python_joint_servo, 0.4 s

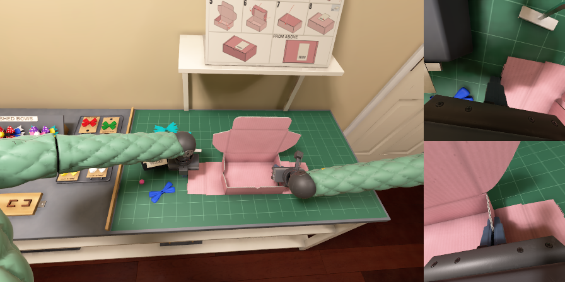R joints 68 42 -113 117 7 -71 105, 675 -133 31, 71 0 -71, -1 -100 0, 2. L joints 73 50 -108 107 68 -64 63, 659 257 13, 0 0 -100, -1 -100 0, 0. Torso joints 791. Base. Camera 249 223 796, 59 -9 -80, -5 -100 7
right.servo_j([1.181, 0.729, -1.975, 2.036, 0.115, -1.238, 1.838])
right.gripper.move(0.002)
left.servo_j([1.272, 0.878, -1.894, 1.867, 1.184, -1.112, 1.108])
left.gripper.move(0.000)
torso.move(0.791)
base.move(0.000, 0.000, 0.000)

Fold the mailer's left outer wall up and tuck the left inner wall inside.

right.servo_j([1.179, 0.728, -1.975, 2.033, 0.110, -1.236, 1.840])
right.gripper.move(0.000)
left.servo_j([1.267, 0.864, -1.890, 1.865, 1.178, -1.115, 1.120])
base.move(0.000, 0.000, 0.001)
